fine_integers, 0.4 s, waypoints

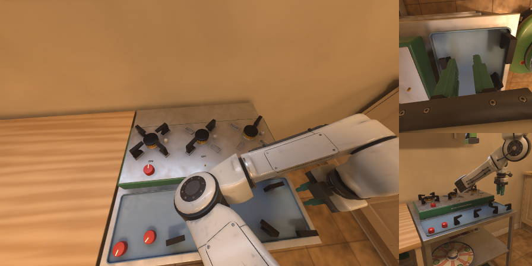R 652 -92 897, 1 0 -100, -92 -38 -1, 27. Base. Head 10 54. Camera 514 208 1328, 58 10 -81, 17 -98 0
65186,-9163,89714,-26092,17435,-110,2661,0,0,0,1751,9414

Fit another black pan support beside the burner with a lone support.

56525,-12546,85743,-24797,19381,10,2661,2,0,0,1747,9412
